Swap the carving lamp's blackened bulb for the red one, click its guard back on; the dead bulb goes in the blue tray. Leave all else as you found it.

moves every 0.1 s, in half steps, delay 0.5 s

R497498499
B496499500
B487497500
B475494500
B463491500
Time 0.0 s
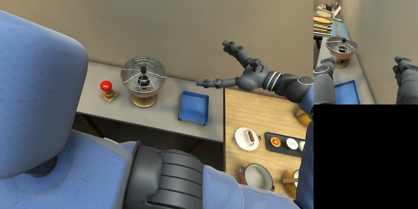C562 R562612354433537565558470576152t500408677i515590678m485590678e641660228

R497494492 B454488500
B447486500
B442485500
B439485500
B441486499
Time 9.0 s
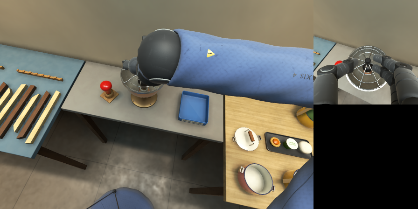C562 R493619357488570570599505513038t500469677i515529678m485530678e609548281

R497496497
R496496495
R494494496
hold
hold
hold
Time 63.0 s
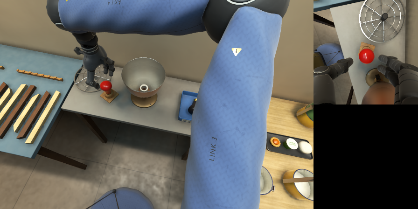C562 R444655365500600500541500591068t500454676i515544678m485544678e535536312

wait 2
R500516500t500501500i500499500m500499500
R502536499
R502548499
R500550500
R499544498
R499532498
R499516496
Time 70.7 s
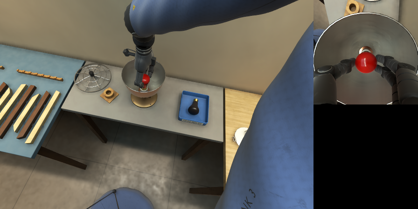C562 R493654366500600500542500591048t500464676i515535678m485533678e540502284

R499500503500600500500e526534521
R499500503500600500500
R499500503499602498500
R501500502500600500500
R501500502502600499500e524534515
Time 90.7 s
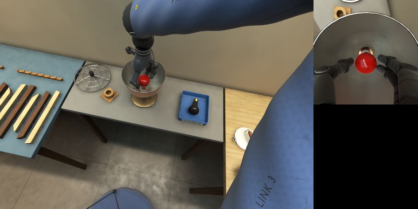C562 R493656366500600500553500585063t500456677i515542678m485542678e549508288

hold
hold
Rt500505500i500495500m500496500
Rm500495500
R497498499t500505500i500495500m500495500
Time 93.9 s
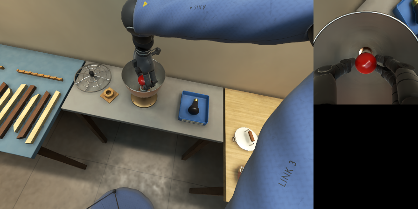C562 R493656366500600501549501413049t500463677i515534678m485534678e568527296

R497496499500596500500
R497496499502596499500
R497496499500596500500e510528511
R497496499500596500500
R497496499500596500500
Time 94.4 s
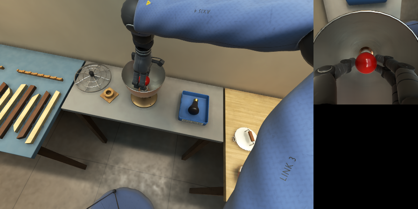C562 R493656366500600500459500409049t500463677i515534678m485534678e573535299

R497496499500596500500e510526509
R496496499500598500500
R496496499500596500500
R496496499500596500500e507526508
R496496499500596500500
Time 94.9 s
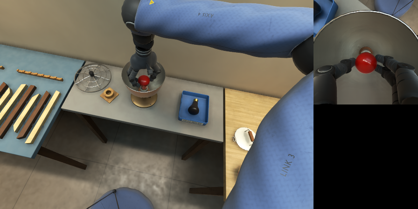C562 R493656366500600500403500478049t500463677i515534678m485534678e577543302

R496496499502596499500e505522507
R497496499502594499500e504516505
R496496499500586500500e497494499
R496496501500576500500
R496496501500556500500
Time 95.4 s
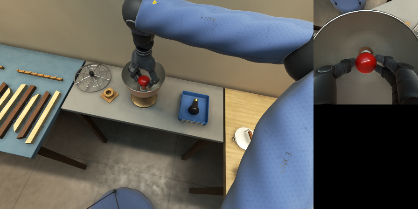C562 R493657366500600500424500565049t500463677i515534678m485534678e580550304

R498496501501538502500
R497496499503530501500
R498496501500528500500e510540511
R498496501500518500500e507546514
hold
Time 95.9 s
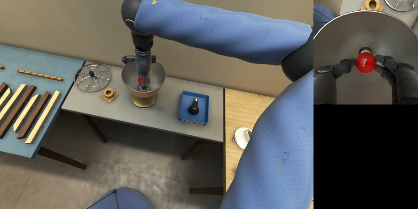C562 R493657366500600500498500600049t500462677i515534678m485534678e580552305

hold
R497498499500500500500
hold
hold
hold
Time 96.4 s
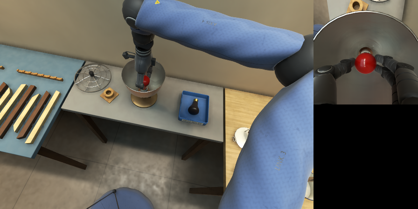C562 R493657366499600500525500597048t500462677i515533678m485533678e582559306

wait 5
Rt500507498i500496499m500496499
Rt500499500i500499500m500499500
Rt500498500i500502500m500502500
Rt500498500i500503500m500503500
Rt500497500i500504500m500504500
Rt500495500i500508500m500507500
hold
Rt500499500i500505500
hold
hold
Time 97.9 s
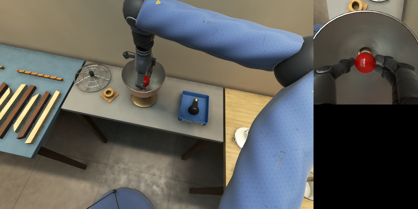C562 R493657366499600500526500597053t500459677i515535678m485535678e582559306

R497488499
R497474499499502498500
R497458499501490497500e487452487
R496442499502464499500e478404467
R495432498500446500500e468380456
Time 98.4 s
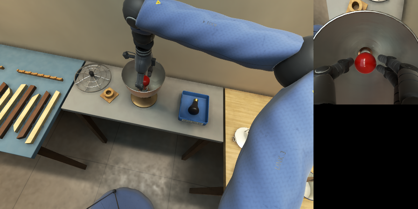C562 R493657366499600500526500597063t500456677i515542678m485541678e582559306

R493432498500436500500e470404462
R492436501502430499500e478438474
R479448507504422499500e475456483
R453460516510408499500e461462492
R427472521516398497500e449466499
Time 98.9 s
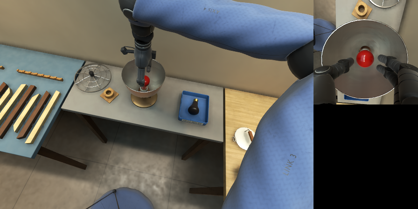C562 R492647367500600501508499600063t500456677i515542678m485542678e579547303

R415486523519394493500e444472504
R414498521520396491500e444478509
R419502522519400489500e452492514
R421500523521402486500
R417502524521400482500
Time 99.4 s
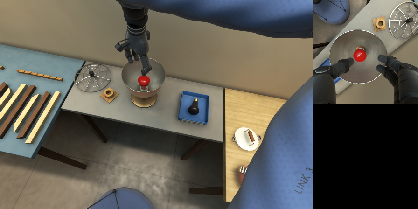C562 R485633369499600506436495577063t500456677i515542678m485542678e570528295

R413500524524398477500e429476501
R413502524525398474500e423472497
R413500524524400471500e422474495
R414502526525400468500e416478495
R414504526526400464500e413478492
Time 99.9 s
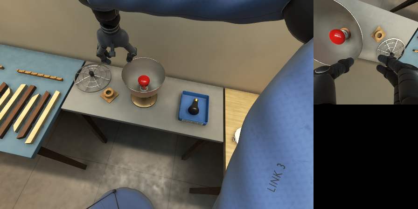C562 R463632377497597522401499489063t500456677i515542678m485542678e555521297

R416508525529402460500e408480490
R417516524530404458500e403484489
R424534520530408453500e399494490
R436552518532410451500e398504493
R451570513530412447500e401510494
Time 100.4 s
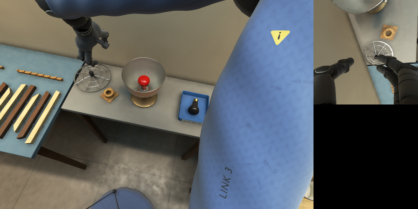C562 R439633385494592539457532416063t500456677i515542678m485542678e532513296

R470578506530416445500e420522507
R485578501526422447500e457540528
R497576497523430445500e487554543
R501566497522434446500e493552541
R501558496520436447500e495548535
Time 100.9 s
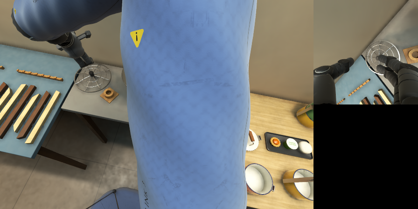C562 R419643392492582556553551432063t500456677i515542678m485542678e503509293

R498548494516442448500e507548538
R499536496513450453500e526554544
R499522498511462464500e535548541
R501510497507480483500e523530524
hold
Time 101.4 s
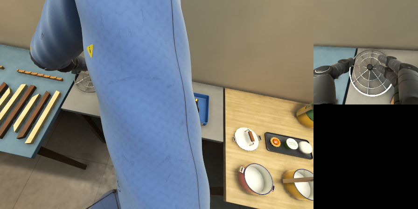C562 R416663393490574567599516498063t500456677i515542678m485542678e491519298

R499496496500500500500
hold
R498504501t500507499i500493499m500494500e506514511
R499516504t500513499i500488499m500488500e522538526
R498526507t500508500i500493500m500493500e535558539
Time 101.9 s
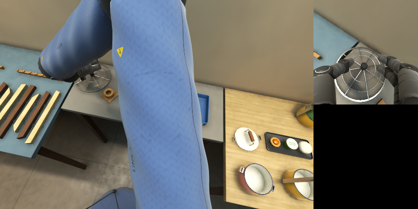C562 R416670393489571570593484531063t500456677i515542678m485542678e496529307

R499532509500502500500t500509498i500494499m500493499e536566543
R500528506t500501500i500499500m500499500e532562538
R499524503t500508498i500494499m500494499e524550528
R497520499t500522493i500483496m500483496e520542523
R499518498t500500501i500498501m500498501e520540521
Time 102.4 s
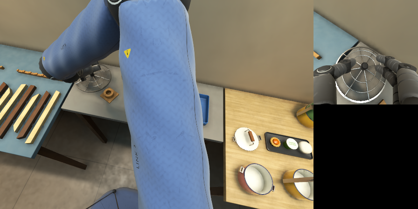C562 R416673393489571570594484531048t500464676i515535678m485535678e498532309

R499514498e516534516
R499508498t500487504m500508502e509518507
hold
Rt500499500m500501500
R497498497
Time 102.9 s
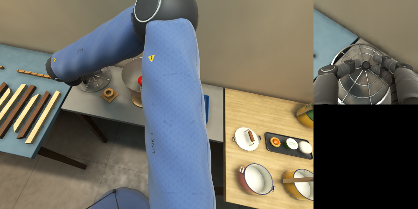C562 R416680395490571569594484531021t500480673i515524676m485523676e506547318

Rt500505500i500495500m500495500
hold
Ri500495500m500495500
Rt500504500i500495500m500495500
Rt500504500i500495500m500495500
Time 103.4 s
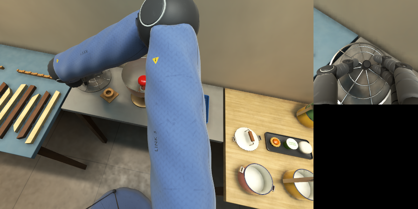C562 R416682395490571570594484530038t500469676i515529678m485530678e507550319

Rt500504500i500495500m500495500
Rt500504500i500495500m500499500
Rt500504500i500495500m500501500
Rt500504500i500495500
Rt500501500i500495500
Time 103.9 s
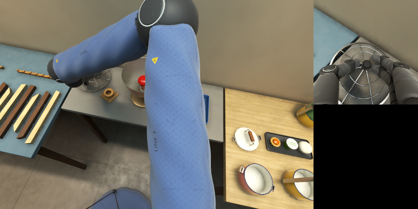C562 R416682395490571570594484530026t500475676i515523678m485523678e507550319

Rt500499500i500494500
Ri500494500
Ri500494500
Ri500498500
Rt500514495i500491495m500489496
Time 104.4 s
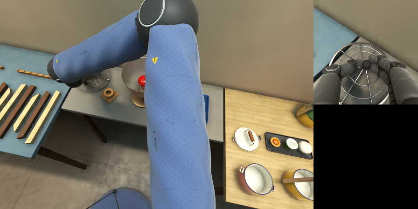C562 R416682395490571570594484530016t500480676i515516678m485522678e507550319

Rt500530486i500479489m500476491
Rt500537478i500472484m500469486
Rt500529484i500485492m500472488
R499490498t500530483i500488493m500468486e514506504
R499472496501500502500t500532480i500486491m500465484e532514508
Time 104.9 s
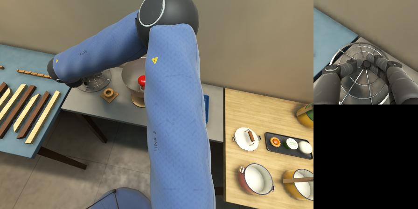C562 R416682395490571570594484530014t500479676i515510678m485522678e507550319

R500452494t500534478i500485490m500463482e542506505
R499428490t500531482i500486492m500464484e532478493
R497408484t500526486i500490495m500468486
R495398479t500523489i500492497m500470488
R495394479t500527486i500489494m500467485
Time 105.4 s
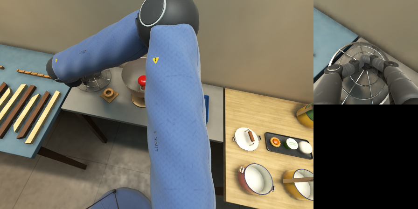C562 R416681395490571570594483530000t500486674i515495671m485522678e507550319

R495392479t500531482i500486491m500464483
R495392480t500534479i500483489m500461481
R496390482e512440462
R507396478m500460480e522442461
R535410473t500534479e548448462
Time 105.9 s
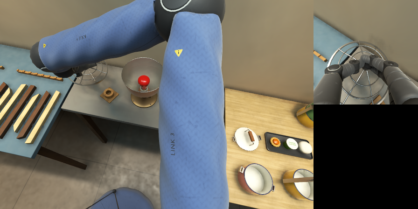C562 R415658391489571570594484530000t500487674i515495672m485523678e515541316

R567430473
R590456473
R601478474
R605490472
R605496472e600496472
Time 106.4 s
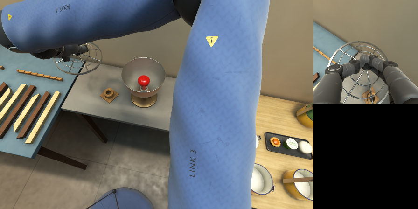C562 R416630385489571570594484530000t500487674i515494671m485523678e520524305

R603498475e599498468
R602500476500502500500e600506465
R603500473e603512462
R605500472e606514459
R603498475e604516453
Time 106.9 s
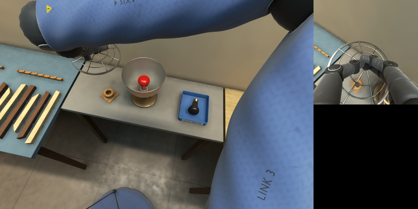C562 R443621377489571570594485531000t500487674i515494671m485523678e545516296

R599500474
R593506474
R574512481
R541522490
R513524495t500533480m500459479e515514501
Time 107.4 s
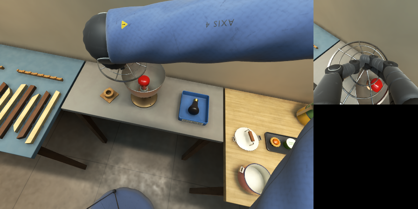C562 R472622370489570570594485530000t500487674i515494671m485523678e574517285

R499512498e501504502
Re504504501
hold
hold
hold
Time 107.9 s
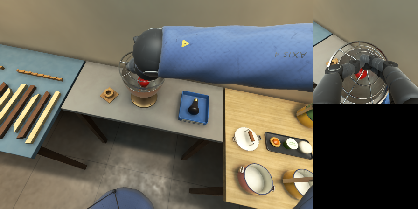C562 R492626366489570570594485530000t500487674i515494671m485523678e596524275

R493510498499500492500
R489520498499500485500
R487522498501500485500
R493520498500500487500
R497520497
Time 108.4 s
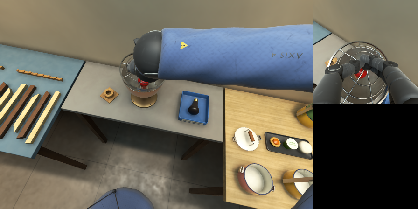C562 R492627366489571570594485530000t500487674i515494671m485523678e596524275

R499518496
R499516498
R497516499
R497524499
R499530498499500498500t500535477m500462482e496514512
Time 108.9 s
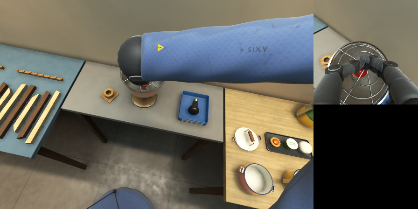C562 R491633366497572570592475530000t500487674i515494671m485523678e587521280

R499530498
hold
hold
hold
R502516499
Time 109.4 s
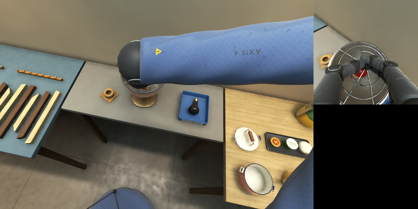C562 R490635366497571570592475530000t500488674i515494671m485524678e586523283

R502508499
R501500497
R499492498
R499492498
hold
hold
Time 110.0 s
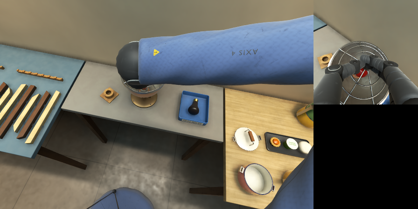C562 R490635366497571570592474530000t500489673i515494671m485524678e585522283

R499494498t500519490i500491495m500480493
R499496498t500500499i500499500m500499500
Rt500499500i500501500m500501500
R499498498t500498500i500503500m500503500
R497500499t500498499i500505500m500504499
R497498499t500492501i500516503m500508500
R497484499t500482502i500532506m500514500
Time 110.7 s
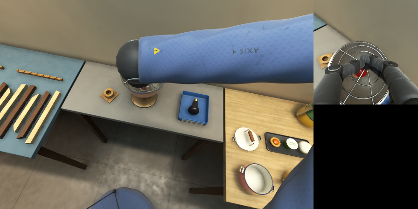C562 R490635366498572570592474530000t500488674i515494671m485524678e585522282

R499464496t500474503i500545507m500521500
R497444491t500470502i500543505m500525500
R497430484t500477501i500531502e510466461
R498422469t500486500m500509499e510458450
R498416456m500500499e514460442
